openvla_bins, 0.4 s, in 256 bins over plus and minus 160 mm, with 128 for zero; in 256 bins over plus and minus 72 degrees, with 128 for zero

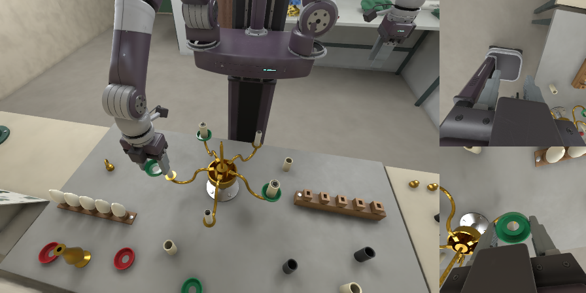R -183 57 569, 1 65 76, -97 -17 17, 56. L 522 -290 677, 2 64 76, -26 74 -62, 42. Base. Camera 670, -3 -65 -76

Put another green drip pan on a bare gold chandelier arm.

134 124 129 128 127 127 127 128 128 128 128 128 128 115 128 128 128
